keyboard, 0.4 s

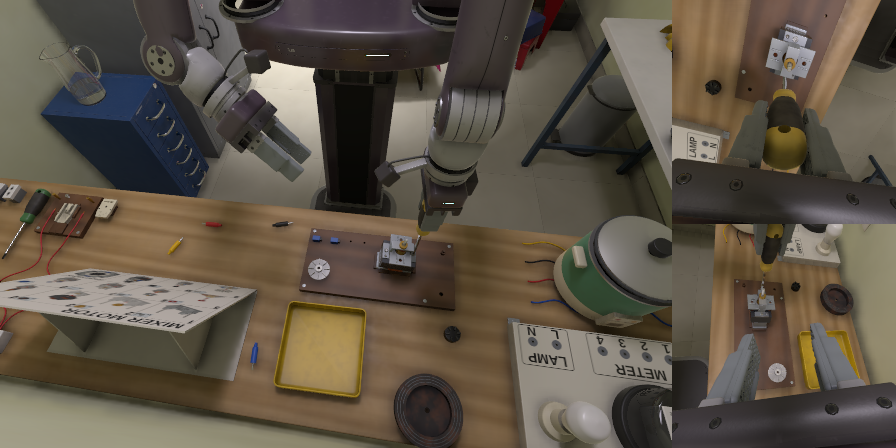R -79 414 355, 70 62 -35, -12 -38 -92, 50. L 142 499 301, 0 100 -1, 3 1 100, 33. Base. Camera 738, -3 87 50, 100 4 0

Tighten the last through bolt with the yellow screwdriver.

L> a2 e47 l1 x33
